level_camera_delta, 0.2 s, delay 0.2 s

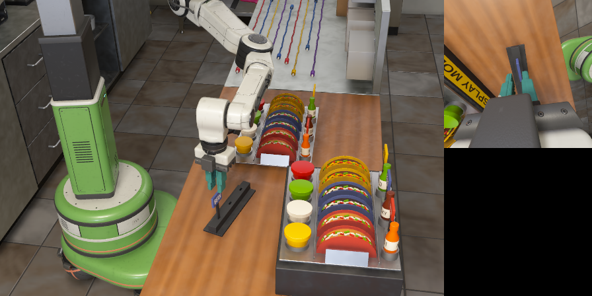R -54 954 1200, 0 100 0, -88 0 47, 18. Base. Camera 1917, -2 57 82, 100 4 0

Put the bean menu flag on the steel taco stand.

R501508501 B500500500
